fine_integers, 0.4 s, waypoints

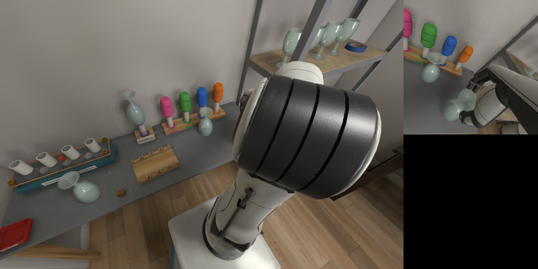R 430 -335 227, 2 -1 -100, 93 -36 2, 68, tips 21 22 177, 34 110 178, 9 112 178, -14 58 81, -31 59 73. Base. Camera 10 122 763, 58 -28 -76, -44 -90 0
43043,-33500,22677,25711,17734,217,6811,2119,2174,17676,3408,11042,17833,908,11187,17788,-1367,5822,8099,-3082,5936,7332,0,0,0

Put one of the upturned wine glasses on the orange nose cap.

43146,-33478,23617,25707,17738,220,5341,2243,4598,17332,3272,9832,17692,898,9970,17535,-1424,6152,7887,-3074,5927,7172,-2,2,0
